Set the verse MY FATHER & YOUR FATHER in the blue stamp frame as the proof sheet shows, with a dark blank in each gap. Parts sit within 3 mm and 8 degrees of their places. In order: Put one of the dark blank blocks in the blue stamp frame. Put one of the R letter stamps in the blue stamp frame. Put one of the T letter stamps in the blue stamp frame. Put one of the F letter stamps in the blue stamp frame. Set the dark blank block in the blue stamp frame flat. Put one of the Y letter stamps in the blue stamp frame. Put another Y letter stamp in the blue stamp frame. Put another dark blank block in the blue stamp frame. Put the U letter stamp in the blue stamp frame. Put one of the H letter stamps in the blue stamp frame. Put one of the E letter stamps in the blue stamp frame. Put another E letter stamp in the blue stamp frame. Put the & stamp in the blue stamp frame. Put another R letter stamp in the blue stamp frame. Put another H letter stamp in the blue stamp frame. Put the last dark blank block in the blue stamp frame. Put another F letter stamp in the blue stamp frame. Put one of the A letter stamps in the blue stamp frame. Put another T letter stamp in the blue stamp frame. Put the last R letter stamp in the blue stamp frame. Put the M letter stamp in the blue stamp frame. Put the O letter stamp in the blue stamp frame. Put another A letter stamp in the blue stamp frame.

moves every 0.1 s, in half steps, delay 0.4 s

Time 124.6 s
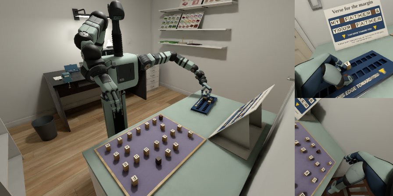C527 R467567367500600501566501425081t513490603i518589604m503590605r489590602e440493446 L618625501467583455420501560016t513480604i513441605m506463562r492466555e556557567

L429470430507504491500
L411480414511504489500
L404490407511504489500
L402496406511504489500
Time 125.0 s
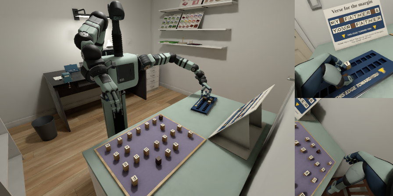C527 R468567367500600501566501425081t513490603i518589604m503590605r489590602e440493446 L617625501467583455420500560017t513481604i513441605m506463562r492466555e555561568

L398498408511504489500e527438459
L397496410511504489500e533428435
L395496414511506489500e534418415
L393496415511506489500e532420391
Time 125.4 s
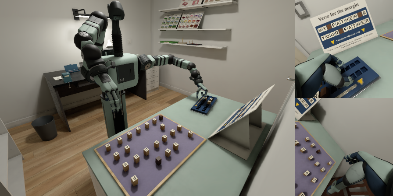C527 R467567367500600501566501425081t513490603i518589604m503590605r489590602e440493446 L601621484472588462422502562020t513483604i513438605m506463562r492466555e553564571

L390496419511504489500
L388496421511504489500
L385498427511504489500
L381498428511504489500
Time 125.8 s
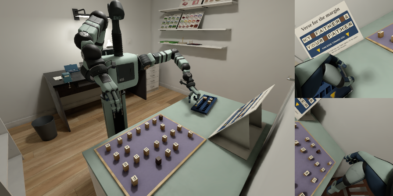C527 R467567367500600501566501425081t513490603i518589604m503590605r489590602e440493446 L580621464478593471424502565020t513483604i513438605m506463562r492466555e559549558

L381496432511504489500e441444312
L377494434513502487500e414454315
L376496438513502489500e390468331
L374498440511502489500e376480353
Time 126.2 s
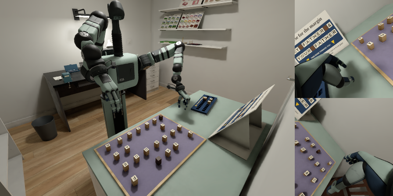C527 R468567367500600501566501425081t513490603i518589604m503590605r489590602e440493446 L557621448484597480426502567020t513483604i513438605m506463562r492466555e562533528

L379498444511502489500e376492383
L387498451511504491500e387504411
L402498459509504493500e411514434
L425500471507502495500e435518454
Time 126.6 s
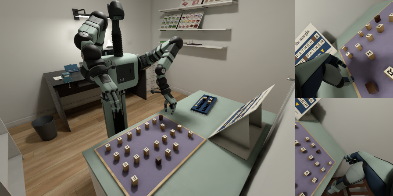C527 R467567366500600501566501425081t513490603i518589604m503590605r489590602e440493446 L532621434491599489428501570020t513483604i513438605m506463562r492466555e545523490

L446502480504500496500
L469502488502500498500
L484500496
hold
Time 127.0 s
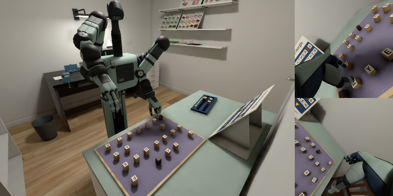C527 R467567366500600501566501425081t513490603i518589604m503590605r489590602e440493446 L508621424498600497430501571020t513483604i513438605m506463562r492466555e522523470

hold
hold
hold
hold
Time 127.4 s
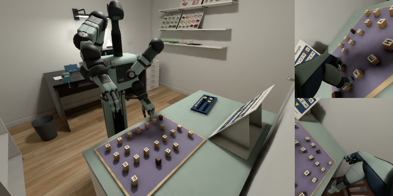C527 R467567366500600501566501425081t513490603i518589604m503590605r489590602e440493446 L500622420500600500430500571020t513483604i513438605m506463562r492466555e514524466

hold
L504500504
hold
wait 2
L498514502
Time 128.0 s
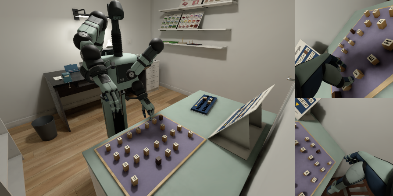C527 R467567366500600501566501425081t513490603i518589604m503590605r489590602e440493446 L500622420500600500430500572020t513483604i513438605m506463562r492466555e514524466

L496528500500502498500t500499500
L496540500i500501500
L496546500t500498500i500502500e504546478
L498540502t500497500i500503500
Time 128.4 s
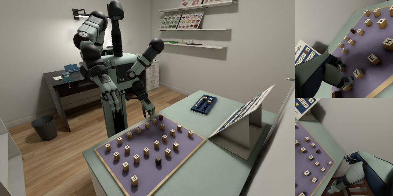C527 R467567366500600501566501425081t513490603i518589604m503590605r489590602e440493446 L501622421500600500430500572020t513483604i513438605m506463562r492466555e515524466

L500530502t500492499i500507499m500501499r500500499
L502516502t500498500i500502500m500500501r500500501
Lt500496500i500504500
Li500503500r500500501
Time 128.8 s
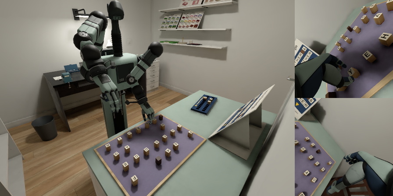C527 R467567366500600501566501425081t513490603i518589604m503590605r489590602e440493446 L500630420500600500431500572019t513482604i513439605m506463562r492466555e513531462

Lt500496500i500504500
Lt499500500i500501500
L500500502t500494498i501507498m500500499r500500498
L500498502t501488496i502513496m500500497
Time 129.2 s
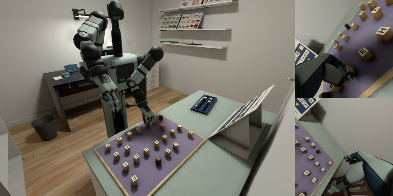C527 R467567366500600501566501425081t513490603i518589604m503590605r489590602e440493446 L500634420500600500431500572012t513478604i513443605m506463562r492466556e513535461

L500488504t502484495i502515495r500500497
L502474504m500500497
L507458507i502515494m500500497r500500498
L519446510i502515495r500500498
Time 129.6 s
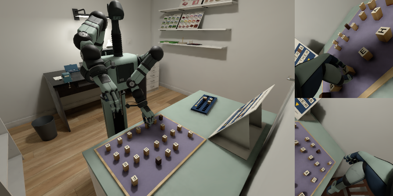C527 R467567366500600501566501425081t513490603i518589604m503590605r489590602e440493446 L500634420500600500431500572009t513476604i513446605m506463563r492466556e513535461

L546446521500498502500m500500497r500500498
L575456533
L602474544502496500500t501484495m500500498r500500498e588478562
L617488551m500500498r500500498e596490573
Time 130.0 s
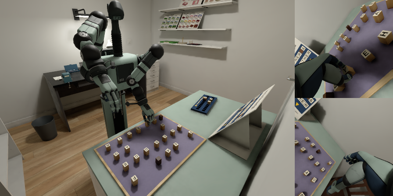C527 R467567366500600501566501425081t513490603i518589604m503590605r489590602e440493446 L500629420500600500431500572007t513475604i513447605m506463559r492466553e514531463

L624496558500496500500e601498586
L620498560500496500500m500500498r500499498e594504595
L618498562500494500500
L618500564500494500500
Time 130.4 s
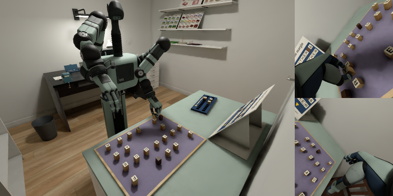C527 R467567366500600501566501425081t513490603i518589604m503590605r489590602e440493446 L515620426500600500430500571007t513475604i513448605m506463556r492466550e527523473

L617500566500496500500
L615500569500496500500t502485495m500499499r499499499
L613498573500496500500e546534632
L610498577500496500500e532540628
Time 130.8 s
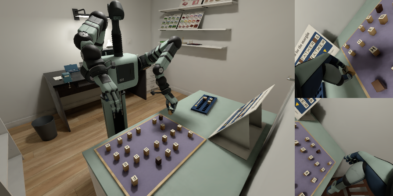C527 R467567366500600501566501425081t513490603i518589604m503590605r489590602e440493446 L541620438500600500427500569007t513474604i513447605m506463553r492465548e547523493

L606500580500496500500e517542621
L605500584500496500500e505544615
L599498586500496500500e497546602
L599498590500496498500e492550592
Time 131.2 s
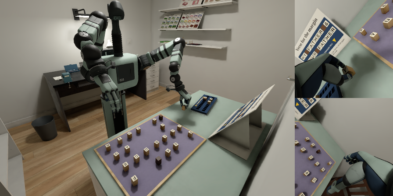C527 R467567366500600501566501425081t513490603i518589604m503590605r489590602e440493446 L563620450500600500425500566007t513474604i513447605m506462553r491465547e559528521

L592498593502496498500e487552583
L590498595502496500500e484552571
L588498596500496500500e483552559
L587498600500496500500
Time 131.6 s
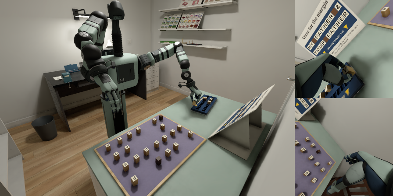C527 R467567367500600501566501425081t513490603i518589604m503590605r489590602e440493446 L589620470499600499423500564007t513474604i513447605m506462552r491464547e561537546

L585498604500496498500
L581498604500496498500
L574500597502496500500
L566502590502496500500e505502494
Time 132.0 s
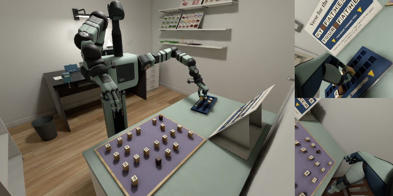C527 R467567367500600501566501425081t513490603i518589604m503590605r489590602e440493446 L609620489500600500421500561007t513474604i513447605m506462552r491464547e557549562

L554504573500496498500
L538512557
L522522533
L506538515
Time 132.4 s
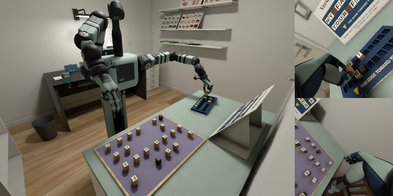C527 R467567367500600501566501425081t513490603i518589604m503590605r489590602e440493446 L627620511500600500419500559007t513474604i513447605m506462552r491464547e555556568

L500532502
L498520500
hold
hold
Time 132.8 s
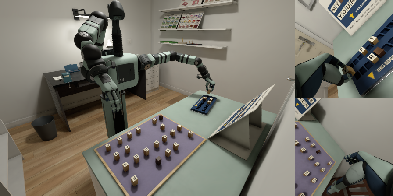C527 R467567367500600501566501425081t513490603i518589604m503590605r489590602e440493446 L636624523500600500418500558007t513474604i513447605m506462552r491464547e556556566

hold
hold
hold
L496498500
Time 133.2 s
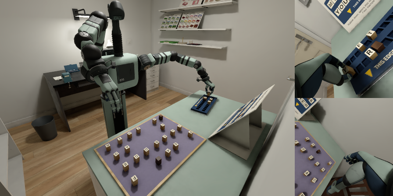C527 R468567366500600501566501425081t513490603i518589604m503590605r489590602e440493446 L636629524500600500418500558007t513474604i513447605m506462552r491464547e557556565

L492496499
L492496499
hold
hold
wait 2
